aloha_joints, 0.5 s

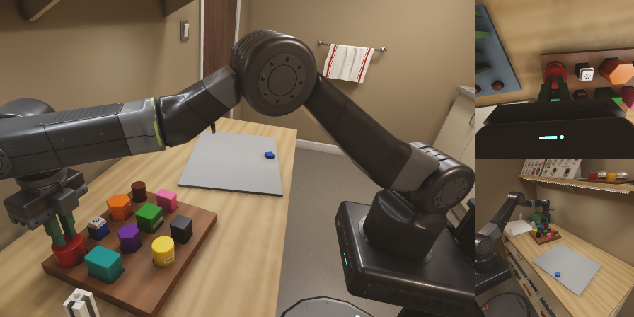R joints -24 68 31 0 81 32, 752 243 94, 0 0 -100, -13 -99 0, 13. Torso joints 499. Camera 384 537 497, 13 -86 -50, -98 -20 8
[-0.427, 1.192, 0.536, -0.002, 1.418, 0.558, 0.12, 0.499]

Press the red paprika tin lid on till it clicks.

[-0.426, 1.218, 0.544, -0.001, 1.385, 0.556, 0.12, 0.498]
